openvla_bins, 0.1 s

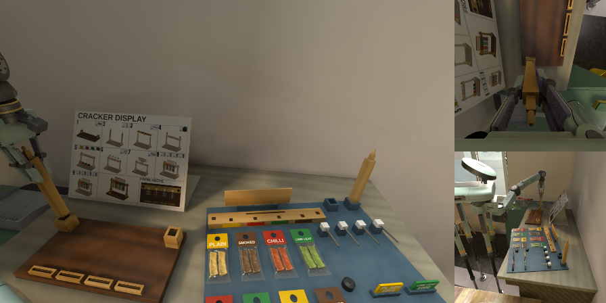R -470 49 483, 1 87 49, -16 48 -86, 20. Base. Head -11 29. Camera 504, 0 -87 -49

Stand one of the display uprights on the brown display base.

128 131 129 128 128 128 20 128 128 128 128 128
